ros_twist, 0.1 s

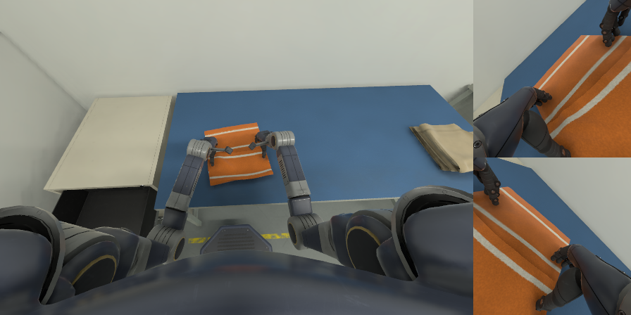R 533 -146 230, -1 0 -100, 98 21 -1, 84, tips 15 -3 125, 21 94 126, 4 97 125, -12 93 122, -28 94 107. L 513 88 229, 0 0 -100, -100 9 0, 96, tips 15 14 122, 21 -105 124, 4 -108 125, -12 -105 122, -28 -103 103. Base. Head -3 60. Camera 98 -3 904, 49 -3 -87, -5 -100 0

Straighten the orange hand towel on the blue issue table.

right_twist: {linear: {x: 0.000, y: 0.000, z: 0.000}, angular: {x: 0.00, y: 0.00, z: 0.00}}
right_gripper: {position: 0.061}
right_thumb: {thumb_x: 0.000, thumb_y: 0.024, thumb_z: -0.003}
right_index: {index_x: 0.000, index_y: -0.015, index_z: 0.001}
right_middle: {middle_x: 0.000, middle_y: 0.000, middle_z: 0.000}
right_ring: {ring_x: 0.000, ring_y: 0.000, ring_z: 0.000}
right_little: {little_x: 0.000, little_y: 0.000, little_z: 0.000}
left_twist: {linear: {x: 0.000, y: 0.000, z: 0.000}, angular: {x: 0.00, y: 0.00, z: 0.00}}
left_gripper: {position: 0.088}
left_thumb: {thumb_x: -0.008, thumb_y: -0.017, thumb_z: 0.004}
left_index: {index_x: 0.000, index_y: 0.000, index_z: 0.000}
left_middle: {middle_x: 0.005, middle_y: 0.010, middle_z: -0.002}
left_ring: {ring_x: 0.000, ring_y: 0.000, ring_z: 0.000}
left_little: {little_x: 0.000, little_y: 0.000, little_z: 0.000}
cmd_vel: {linear: {x: 0.000, y: 0.000}, angular: {z: 0.00}}
head: {pan: 0.00, tilt: 0.00}
